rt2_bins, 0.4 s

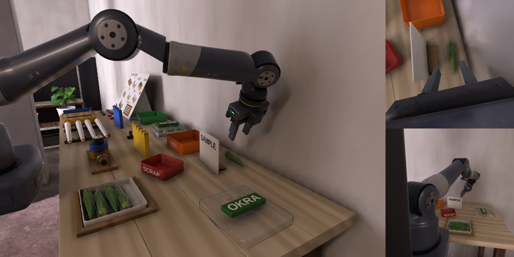R 714 -147 118, 13 50 -86, 99 2 16, 46. Base. Camera 264 -682 329, 46 85 -27, 88 -48 -2

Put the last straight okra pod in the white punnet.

0 138 129 97 172 138 105 149 128 128 128
